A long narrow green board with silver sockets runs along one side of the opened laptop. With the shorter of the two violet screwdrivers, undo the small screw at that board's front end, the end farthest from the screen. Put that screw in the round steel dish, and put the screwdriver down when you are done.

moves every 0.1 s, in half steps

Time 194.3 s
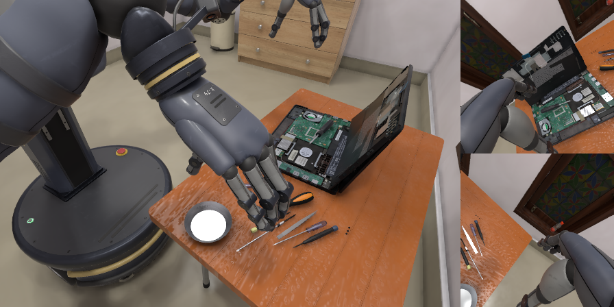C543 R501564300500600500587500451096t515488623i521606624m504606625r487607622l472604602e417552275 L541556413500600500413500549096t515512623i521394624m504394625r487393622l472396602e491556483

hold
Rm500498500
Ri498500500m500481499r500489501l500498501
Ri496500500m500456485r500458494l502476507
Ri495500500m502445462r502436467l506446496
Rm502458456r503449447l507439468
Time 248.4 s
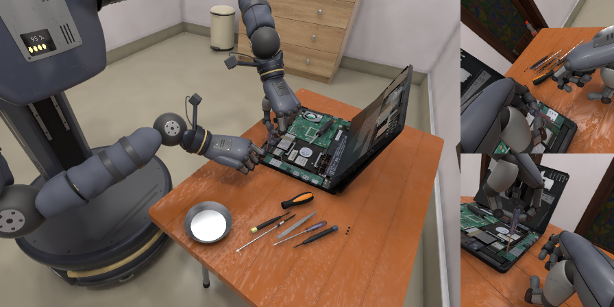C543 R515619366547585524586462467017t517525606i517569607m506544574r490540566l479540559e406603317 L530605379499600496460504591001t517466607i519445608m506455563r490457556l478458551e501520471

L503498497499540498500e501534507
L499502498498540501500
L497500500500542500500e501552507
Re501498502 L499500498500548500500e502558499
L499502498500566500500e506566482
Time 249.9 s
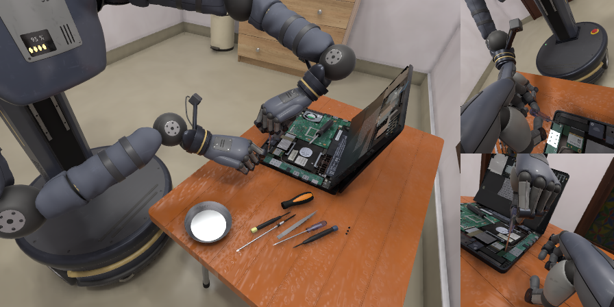C543 R515619366547585524586462467017t517525606i517569607m506544574r490540566l479540559e406603317 L528605379495600500598505521001t517466607i519445608m506455563r490457556l478458551e508542439

hold
L500502500497498500500
L500506500493498501500
L500506500494500502500
L500506500
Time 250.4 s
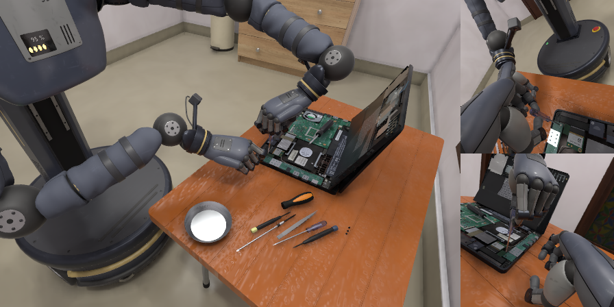C543 R515619366547585524586462467017t517525606i517569607m506544574r490540566l479540559e406603317 L528606379494600497597506521001t517466607i519445608m506455563r490457556l478458551e508543440

L499508498
L500508500
L500508500
L500506500500496500500
L500506500500484500500e498498517
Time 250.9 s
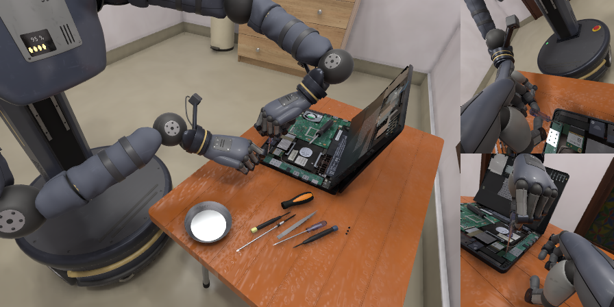C543 R514619366547585524586462467017t517525606i517569607m506544574r490540566l479540559e406603317 L528607378494600497597507522001t517466607i519445608m506455563r490457556l478458551e508544439

L501506502500468500500
L501506502500448500500
L501506502500430500500e491496580
L501506502500424500500
L500506503500424500500
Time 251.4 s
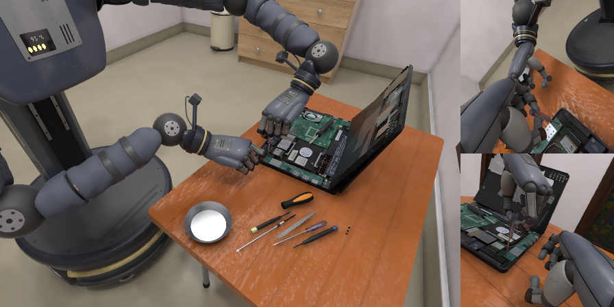C543 R514619366547585524586462467017t517525606i517569607m506544574r490540566l479540559e405603317 L529607378497600495574506567001t517466607i519445608m506455563r490457556l478458551e506543455

L501506504498424501500
L501506504498422501500e479486569
L501506502500422500500
L500506503500426500500
L500506503498436501500e488464533
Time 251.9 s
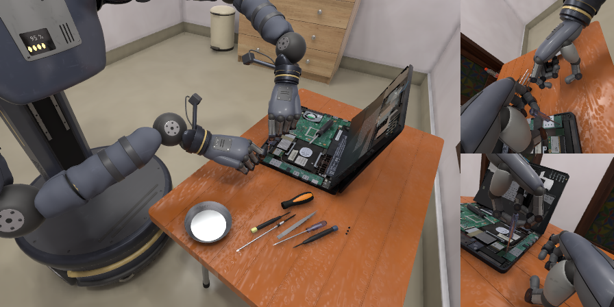C543 R514619366547585524586462467017t517525606i517569607m506544574r490540566l479540559e405603317 L530607379501600494512506599001t517466607i519445608m506455563r490457556l478458551e501538473

L498506501500444500500
L498506501500448500500
L498506501500452500500t505477485i505521483e498468504
L497506503500454500500
L497506503500454500500
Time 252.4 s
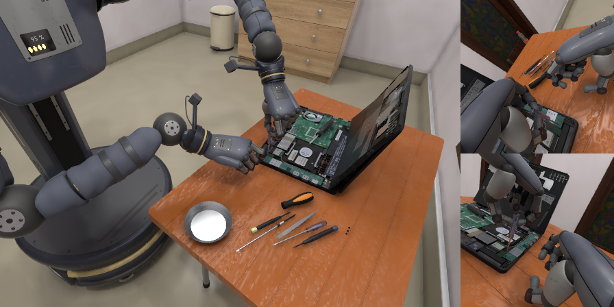C543 R514618366547585524586462467017t517525606i517569607m506544574r490540566l479540559e406603317 L530607379504600495465506593001t518466607i519445608m506455563r490457556l478458551e500530475

L498508501500446500500
L501506502500436500500
L501506502500428500500
L501506502500424500500e515524467
L498506501500424500500
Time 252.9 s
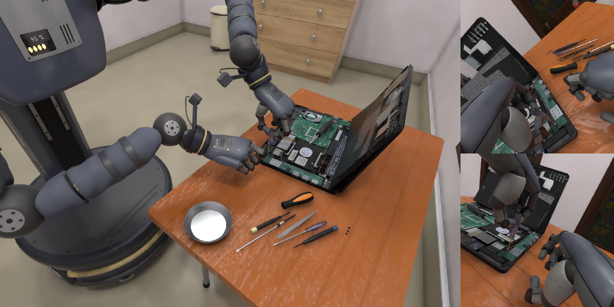C543 R514619366547585524586462467017t517525606i517569607m506544574r490540566l479540559e406603317 L530607379506600498418506556001t519466607i519445608m506455563r490457556l478458551e502536472

L498506501500424500500
L498506501502422499500e522518430
L498506501502422499500
L498506501500424500500e516516425
L498506501501424502500
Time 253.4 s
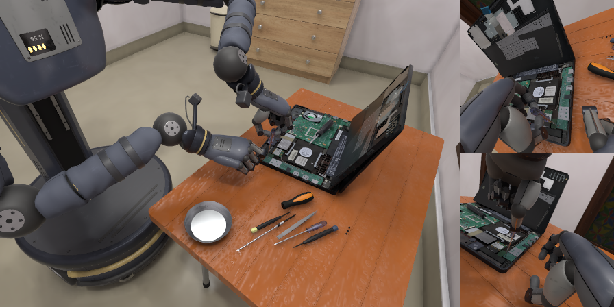C543 R514619366547585524586462467017t517525606i517569607m506544574r490540566l479540559e405603317 L530607380506600502401506488001t519466607i519445608m506455563r490457556l478458551e507541454

L498506501503422500500
L498504501503422500500e504522429
L498506501501424502500e504498429
L498506501500424500500e504470427
L498504501502424499500e502458433
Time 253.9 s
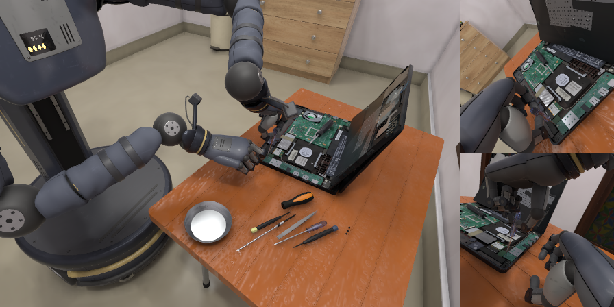C543 R514618366547585524586462467017t517525606i517569607m506544574r490540566l479540559e405603317 L530608380503600505433506426001t520466607i519445608m506455563r490457556l478458551e508541436

L498504501501424502500e498460432
L498504501501432502500e496464441
L498504501500446500500e496470457
L500502500500466500500e497480474
L500498500
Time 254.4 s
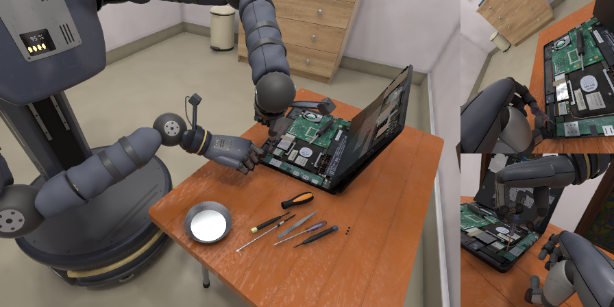C543 R514619366547585524586462467017t517525606i517569607m506544574r490540566l479540559e405603317 L529608380500600507482506402001t520466607i519445608m506455563r490457556l478458551e507532423

L500494500e498482494
L500490500t501481489i504518487r500499499e498476494
L500486500t500485492i503514490m500500499l500499499e499482493
L500486500t500489495i503511493
L498490501500510500500
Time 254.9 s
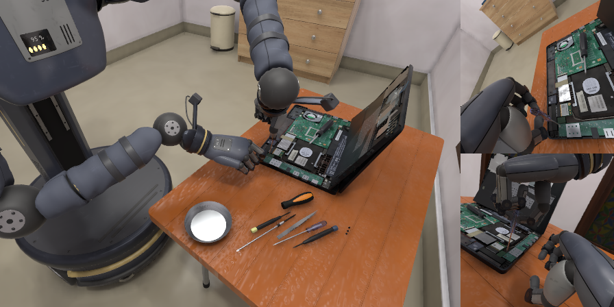C543 R515618366547585524586462467017t517525606i517569607m506544574r490540566l479540559e406603317 L529605380499600507483506402001t519466607i519445608m507455562r490456555l478457550e507527422

L494496502500532500500
L497500503500558500500
L500500503500584500500
L501500502500598500500t501487493i503513491m500500501r500500501l500501501
L503500500500602500500t501484491i504515489
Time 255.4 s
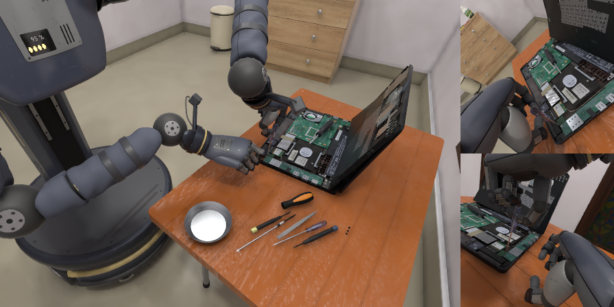C543 R514619366547585524586462467017t517525606i517569607m506544574r490540566l479540559e405603317 L529605381503600506429506430001t519466607i519445608m507455562r490456555l478457550e508522431

L503500500500602500500t501482490i504517488
L502500499500602500500t501480488i504518486l501500500e496496596
L502500499498602501500t502478486i505520484e490518614
L503500497498602501500t502477485i505521483
L503500497499602498500e475518608
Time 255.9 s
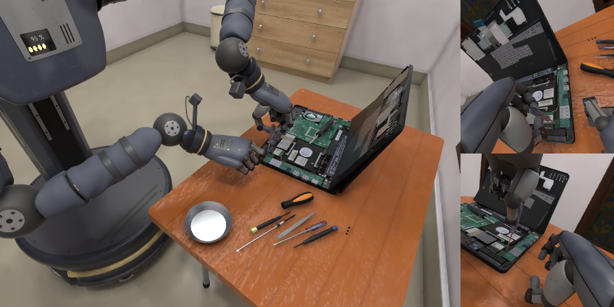C543 R515619366547585524587462467017t517525606i517569607m506544574r490540566l479540559e405603317 L530605380506600501402506520001t518466607i519445608m507455563r490456556l478458551e506522457

L503500497499602498500
L503500500498592501500
L503500500498574501500
L502498499498560501500
L500500497498554501500
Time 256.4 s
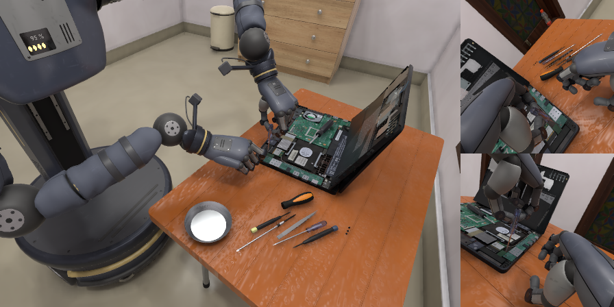C543 R514619366547585524586462467017t517525606i517569607m506544574r490540566l479540559e405603317 L530605379505600496446506584001t518466607i519445608m507455563r490456556l478458551e501520471

L503498497498544501500t502479486i505520484
L504498499499532498500t501481488i504518486r499500499e501464476
L504498499499526498500t501483490i504517488
L502500499500526500500t501487493i503513491m500500499
L499500498500526500500t500489495i502511493
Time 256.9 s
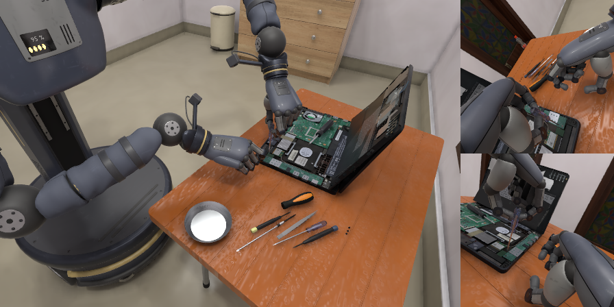C543 R514619366547585524586462467017t517525606i517569607m506544574r490540566l479540559e406603317 L530605379503600494476507597001t518466607i519445608m507455562r489456555l478458551e501515468

L498500501500526500500
L500498500500526500500t500489494e498550520
L499500498500528500500
L499502498500546500500e504558502
L499500498500566500500t502488494i499512492m500500501
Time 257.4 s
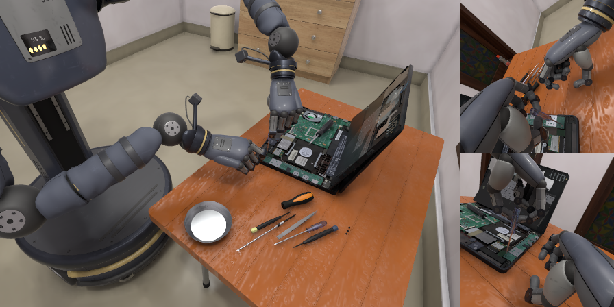C543 R515618366547585524586462467017t517525606i517569607m506544574r490540566l479540559e406603317 L530605378501600494506506600001t517466607i522445609m507455562r489456555l478458551e502530472

L498500501500578500500t503486492i500513490
L497498497499590498500t503484491i501515489
L496500498500600500500t503482489i502517487e526524412
L494500499500604500500t503480488i505519486
L496498498500598500500t503477486i505520484e516506396
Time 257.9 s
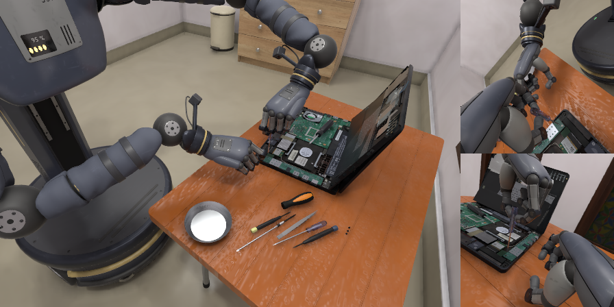C543 R514619366547585524587462467017t517525606i517569607m506544574r490540566l479540559e406603317 L529605378496600494580507560001t518466607i519445608m507455562r489456555l478458551e507539453

L497500500502578499500t503477485i505521483
L498500501502554499500
L500500503502526499500t502479487i505519485
Lt502482489i504517487
Lt500489494i502510494m500500499l500500499
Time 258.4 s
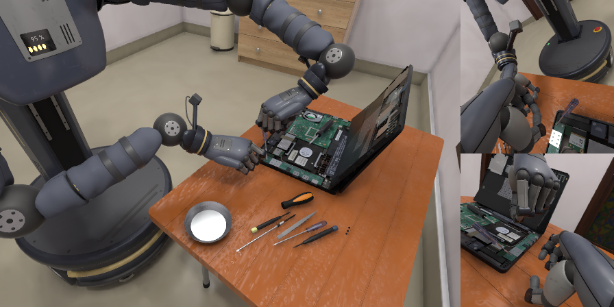C543 R515619366547585524586462467017t517525606i517569607m506544574r490540566l479540559e406603317 L528605379494600496597507522000t519461605i520450605m507455562r489456555l478458551e509539440

L500500500502500499500i502510495
Lt501487493i503512493l500500501
Lt501484490i503514490m500500501l500500501
Lt502481488i504516488m500500501
Lt502480487i504517487
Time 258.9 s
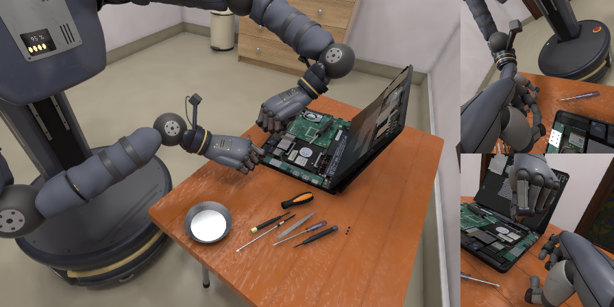C543 R514619366547585524586462467017t517525606i517569607m506544574r490540566l479540559e405603317 L528605379494600496597507522000t519460606i520451607m507455562r489456555l477458551e509539440

Lm500500499l501500499
Lt501485490i503513490m500499497r500499498l500499498
Lt501490493i502509494
Lt500495496i501504497m500499498r500499498l500499498
Re507494489 Lt499500499i500499500m500499499r500499498l500499499
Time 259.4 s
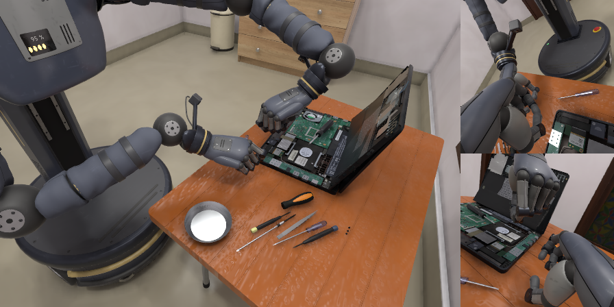C543 R515619366547585524586462467017t517525606i517569607m506544574r490540566l479540559e405603317 L528605379494600496597506522000t518460606i520450607m507454560r490456554l477457549e509539440

Lt499501499m500501502r500500501l501501502
Li500499500m500502505r500501504l502502504
Lm500502506r500502505l502502505
Re509490485 Lt501495497i501504497m500501506r500502505l501502504
Re522476467 Lt502486492i503512492
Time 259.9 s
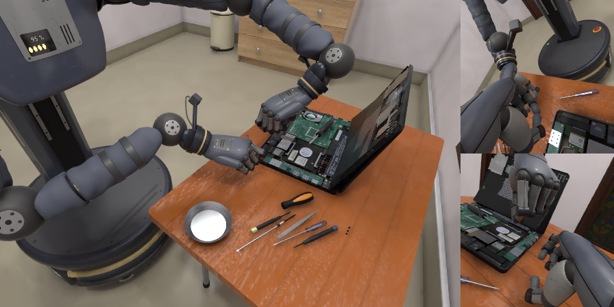C543 R514619366547585524586462467017t517525606i517569607m506544574r490540566l479540559e407601314 L528605379494600496597506522000t518461605i520449607m507456565r490458559l479459553e509539440

Re528464456 Lt503480486i504517486m500500501r500500499l501500500
Re533458455 Lt502485490i503513491m500500497r500499497l500499498
Re534456459 Lt502489493i503509494
Rt500501500e533456465 L500496500t501492495i502506496
R497496503500500503500t501504499i501496499m500500499r500500499l500500499 L507476502t501498497i501500498m500500502r500501501l501501501
